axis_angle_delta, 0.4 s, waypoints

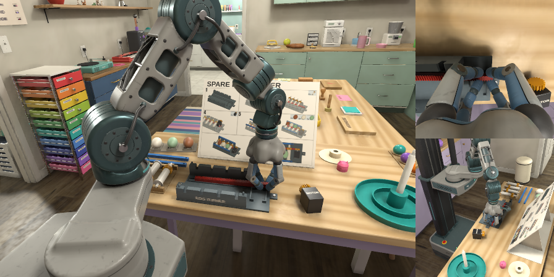R 490 -222 30, 0 -3 -100, -67 -74 2, 16, tips 0 -17 157, 17 0 157, 0 18 157, -18 0 157. Base. Camera -148 -249 493, 85 27 -44, 28 -96 -4

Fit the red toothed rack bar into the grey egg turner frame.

position: 0.0 -0.1 0.0; rotation: -0.99 0.09 -0.14 0.6; gripper: 2.4; thumb: 0.0 -0.5 0.0; index: 0.5 0.0 0.0; middle: 0.0 0.5 0.0; ring: -0.5 0.0 0.0
base: 0.0 0.0 0.0
